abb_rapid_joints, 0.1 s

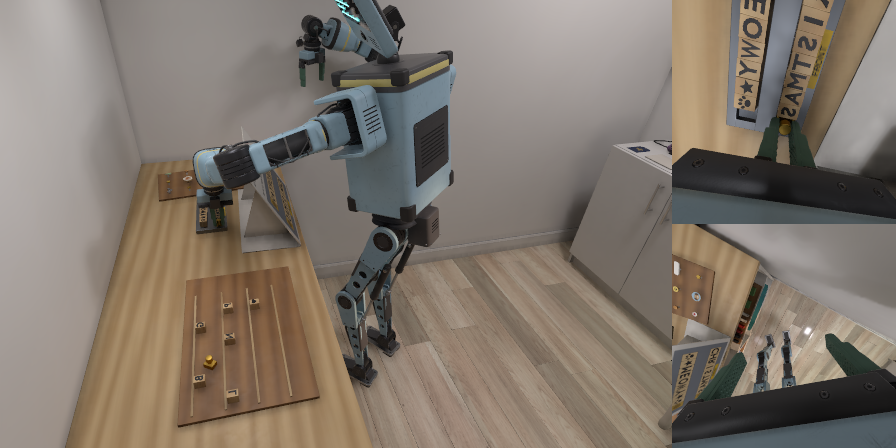R joints 108 34 -72 90 -84 111 -121, 480 -184 357, 0 0 -100, 0 -100 0, 110. L joints 80 74 -94 101 -101 68 -10, 388 453 30, 0 1 -100, -64 -77 0, 15. Torso joints 504. Base. Camera -643 1217 849, 48 -68 -56, -81 -59 2
T_ROB_R: MoveAbsJ [107.6,33.6,-72.2,90.2,-83.9,111.3,-121.5], vmax, fine, tool0;
T_ROB_R: g_MoveTo 110.0;
T_ROB_L: MoveAbsJ [79.7,74.0,-93.9,100.9,-101.3,67.6,-10.0], vmax, fine, tool0;
T_ROB_L: g_MoveTo 14.9;
Set_torso [504.2];
Set_base [0.0,0.0,0.0];

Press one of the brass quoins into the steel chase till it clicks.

T_ROB_R: MoveAbsJ [107.5,33.6,-72.3,90.1,-84.0,111.3,-121.5], vmax, fine, tool0;
T_ROB_L: MoveAbsJ [79.7,74.0,-93.9,100.9,-101.2,67.8,-10.0], vmax, fine, tool0;
T_ROB_L: g_MoveTo 29.9;
Set_base [0.1,0.0,0.0];
